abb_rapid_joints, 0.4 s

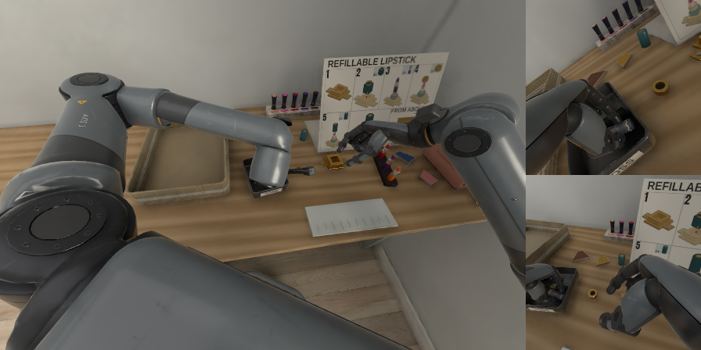R joints 33 51 -20 127 80 -78 47, 489 -64 151, -35 45 -82, 89 45 -13, 17, tips 17 23 124, 26 69 125, 6 44 75, -13 41 66. L joints 70 66 -73 132 -133 93 -65, 434 119 26, 6 -7 -100, -86 -51 -1, 4, tips 17 -31 123, 24 -58 125, 6 -45 64, -14 -43 57. Torso joints 546. Base. Head 22 54. Camera 118 27 491, 55 22 -81, 37 -93 0
T_ROB_R: MoveAbsJ [32.9,51.2,-19.6,127.1,79.6,-77.9,47.4], vmax, fine, tool0;
T_ROB_R: g_MoveTo 17.3;
T_ROB_R: Set_thumb [16.6,22.7,123.9];
T_ROB_R: Set_index [25.6,69.4,124.9];
T_ROB_R: Set_middle [5.6,43.5,74.5];
T_ROB_R: Set_ring [-13.1,40.6,66.4];
T_ROB_L: MoveAbsJ [70.2,65.6,-73.4,132.2,-132.7,93.4,-65.3], vmax, fine, tool0;
T_ROB_L: g_MoveTo 4.1;
T_ROB_L: Set_thumb [17.3,-30.7,123.2];
T_ROB_L: Set_index [24.5,-57.9,124.7];
T_ROB_L: Set_middle [5.6,-44.8,63.7];
T_ROB_L: Set_ring [-13.6,-43.0,56.6];
Set_torso [545.8];
Set_base [0.0,0.0,0.0];
Set_head [21.6,54.0];

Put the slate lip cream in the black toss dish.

T_ROB_R: g_MoveTo 17.7;
T_ROB_R: Set_thumb [16.4,23.3,123.9];
T_ROB_R: Set_index [25.9,69.4,124.9];
T_ROB_R: Set_middle [5.6,43.7,74.0];
T_ROB_R: Set_ring [-13.3,40.6,66.5];
T_ROB_L: MoveAbsJ [69.9,65.4,-73.7,132.0,-133.2,93.3,-65.1], vmax, fine, tool0;
T_ROB_L: g_MoveTo 8.5;
T_ROB_L: Set_thumb [17.7,-28.2,123.2];
T_ROB_L: Set_index [24.5,-60.4,124.7];
T_ROB_L: Set_middle [5.6,-44.9,63.7];
T_ROB_L: Set_ring [-13.5,-43.1,56.6];
Set_head [21.7,54.0];
